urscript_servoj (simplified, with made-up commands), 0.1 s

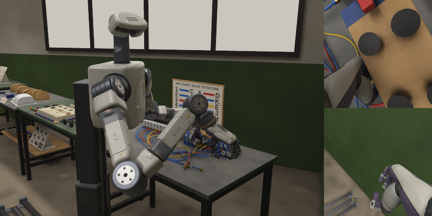R joints 27 38 -14 127 34 -103 32, 500 -257 316, 0 0 -100, 100 0 0, 16, tips 17 25 106, 17 69 108, 6 44 74, -10 41 66, -22 40 60. L joints -6 46 22 67 49 -81 123, 376 638 33, 59 -29 -75, 69 -30 66, 0, tips 13 -37 104, 18 -59 109, 7 -45 63, -10 -43 56, -22 -42 51. Torso joints 885. Base. Camera 479 -1259 728, -19 96 -22, 98 20 0
right: servoj([0.4755, 0.6574, -0.2387, 2.2224, 0.5907, -1.8047, 0.5620])
right: rq_move(213)
right: set_thumb([0.017, 0.025, 0.106])
right: set_index([0.017, 0.069, 0.108])
right: set_middle([0.006, 0.044, 0.074])
right: set_ring([-0.010, 0.041, 0.066])
right: set_little([-0.022, 0.040, 0.060])
left: servoj([-0.1105, 0.7972, 0.3796, 1.1688, 0.8612, -1.4207, 2.1511])
left: rq_move(255)
left: set_thumb([0.013, -0.037, 0.104])
left: set_index([0.018, -0.059, 0.109])
left: set_middle([0.007, -0.045, 0.063])
left: set_ring([-0.010, -0.043, 0.056])
left: set_little([-0.022, -0.042, 0.051])
set_torso([0.885])
set_base([0.000, 0.000, 0.0000])

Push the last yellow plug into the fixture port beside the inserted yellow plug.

right: servoj([0.4737, 0.6584, -0.2364, 2.2232, 0.5921, -1.8037, 0.5616])
right: rq_move(212)
right: set_middle([0.006, 0.044, 0.075])
left: servoj([-0.1264, 0.7975, 0.3831, 1.1911, 0.8539, -1.4192, 2.1534])
left: set_thumb([0.014, -0.040, 0.102])
left: set_index([0.019, -0.055, 0.107])
left: set_ring([-0.011, -0.043, 0.056])
set_base([0.000, 0.000, -0.0006])
